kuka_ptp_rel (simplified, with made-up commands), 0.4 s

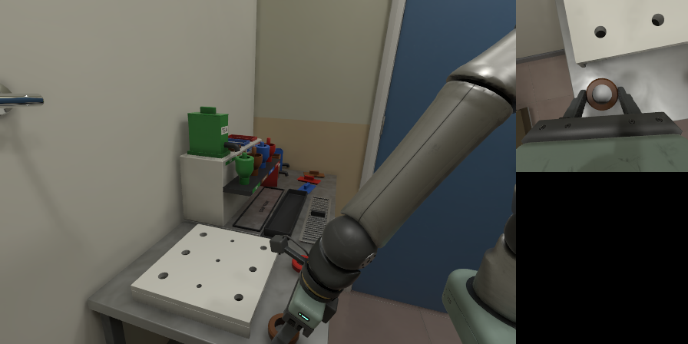R joints -43 27 -16 124 -24 13 59, 484 196 23, 37 -4 -93, -10 -99 0, 58. Torso joints 407. Base. Camera 438 548 437, 28 -91 -31, -95 -31 3

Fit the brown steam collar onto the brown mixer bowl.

PTP_REL {A1 9.31, A2 -6.10, A3 4.70, A4 -0.16, A5 1.71, A6 3.54, A7 -9.33}
GRIP(48.3)
